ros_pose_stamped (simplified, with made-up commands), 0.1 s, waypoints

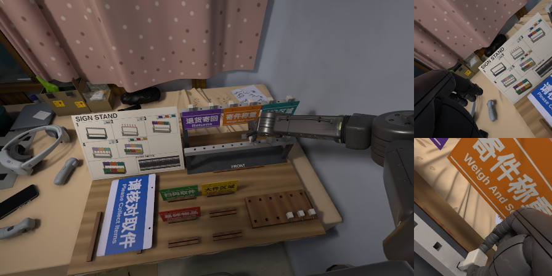R 601 -266 221, 0 -10 -100, 100 0 0, 6, tips 13 27 104, 13 55 105, 5 38 53, -9 35 47, -18 35 43. L 266 385 582, 0 0 -100, -100 0 0, 81, tips 13 10 103, 18 -89 104, 3 -90 105, -11 -90 102, -24 -88 86. Base. Head -8 50. Camera 128 -10 820, 64 -9 -77, -14 -99 0
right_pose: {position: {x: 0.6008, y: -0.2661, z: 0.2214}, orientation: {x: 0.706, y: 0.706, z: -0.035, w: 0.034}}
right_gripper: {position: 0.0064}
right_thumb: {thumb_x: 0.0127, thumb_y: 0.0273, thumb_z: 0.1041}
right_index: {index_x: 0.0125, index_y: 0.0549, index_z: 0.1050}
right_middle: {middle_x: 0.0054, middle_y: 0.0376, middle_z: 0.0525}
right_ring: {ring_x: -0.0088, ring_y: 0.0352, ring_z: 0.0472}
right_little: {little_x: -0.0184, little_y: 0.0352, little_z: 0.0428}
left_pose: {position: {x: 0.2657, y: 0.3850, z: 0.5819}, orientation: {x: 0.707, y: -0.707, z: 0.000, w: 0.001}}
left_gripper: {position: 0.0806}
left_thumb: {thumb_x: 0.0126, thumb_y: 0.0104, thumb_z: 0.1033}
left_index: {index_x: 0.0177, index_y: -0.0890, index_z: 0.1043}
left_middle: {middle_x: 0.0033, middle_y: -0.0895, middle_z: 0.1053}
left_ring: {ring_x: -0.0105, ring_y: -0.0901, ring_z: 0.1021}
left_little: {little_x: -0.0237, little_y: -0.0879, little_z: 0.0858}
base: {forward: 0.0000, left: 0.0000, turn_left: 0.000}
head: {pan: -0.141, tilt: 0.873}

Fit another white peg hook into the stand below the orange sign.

right_pose: {position: {x: 0.6003, y: -0.2660, z: 0.2194}, orientation: {x: 0.706, y: 0.706, z: -0.030, w: 0.030}}
right_gripper: {position: 0.0000}
right_thumb: {thumb_x: 0.0136, thumb_y: 0.0388, thumb_z: 0.1004}
right_index: {index_x: 0.0148, index_y: 0.0431, index_z: 0.1012}
right_middle: {middle_x: 0.0054, middle_y: 0.0377, middle_z: 0.0525}
right_ring: {ring_x: -0.0081, ring_y: 0.0345, ring_z: 0.0478}
right_little: {little_x: -0.0179, little_y: 0.0342, little_z: 0.0437}
left_pose: {position: {x: 0.2653, y: 0.3842, z: 0.5821}, orientation: {x: 0.707, y: -0.707, z: 0.000, w: 0.000}}
base: {forward: 0.0008, left: 0.0005, turn_left: 0.000}
head: {pan: -0.135, tilt: 0.874}
